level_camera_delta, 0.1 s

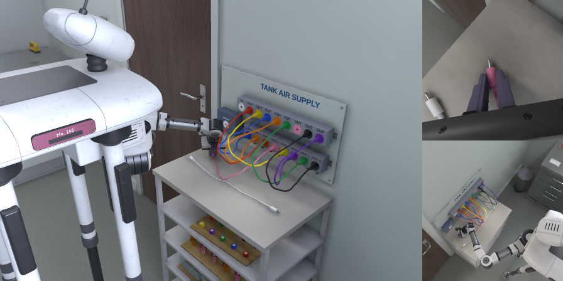R 7 905 1569, -4 85 52, 100 0 9, 13. Base. Camera 924, 0 47 88, 100 0 0

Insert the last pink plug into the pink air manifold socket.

R490481491500500500487 B500500500
